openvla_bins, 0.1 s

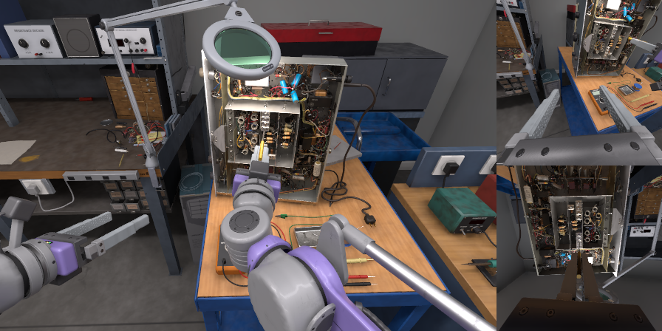R 28 -29 557, 11 -55 83, -99 -17 2, 7. L -233 101 473, 35 -20 92, 93 -1 -36, 80. Camera 1533, 0 -81 -58

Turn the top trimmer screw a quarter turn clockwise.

127 123 128 129 132 124 1 128 128 128 128 128 128 255
